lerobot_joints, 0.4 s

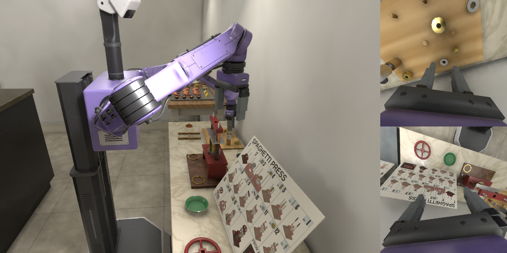R joints 148 59 61 99 -7 -137 65, 438 -312 412, 0 0 -100, -41 91 0, 94. L joints 106 24 29 55 -21 -65 -6, 651 313 61, 6 -4 -100, 52 85 0, 40. Torso joints 714. Base. Camera 229 -991 673, 12 90 -41, 99 -12 1
{"right_j1.pos": 147.9, "right_j2.pos": 59.3, "right_j3.pos": 60.6, "right_j4.pos": 99.3, "right_j5.pos": -7.4, "right_j6.pos": -137.2, "right_j7.pos": 65.3, "right_grip.pos": 100, "left_j1.pos": 105.7, "left_j2.pos": 23.6, "left_j3.pos": 29.0, "left_j4.pos": 55.0, "left_j5.pos": -20.6, "left_j6.pos": -65.3, "left_j7.pos": -6.0, "left_grip.pos": 42, "t1.pos": 714.3, "forward.pos": 0.0, "left.pos": 0.0, "turn_left.pos": 0.0}

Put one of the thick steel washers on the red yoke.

{"right_j1.pos": 147.9, "right_j2.pos": 59.3, "right_j3.pos": 60.6, "right_j4.pos": 99.4, "right_j5.pos": -7.4, "right_j6.pos": -137.2, "right_j7.pos": 65.3, "right_grip.pos": 100, "left_j1.pos": 100.6, "left_j2.pos": 22.3, "left_j3.pos": 29.1, "left_j4.pos": 51.5, "left_j5.pos": -20.8, "left_j6.pos": -62.3, "left_j7.pos": -8.1, "left_grip.pos": 42, "t1.pos": 714.4, "forward.pos": 0.0, "left.pos": 0.0, "turn_left.pos": 0.0}
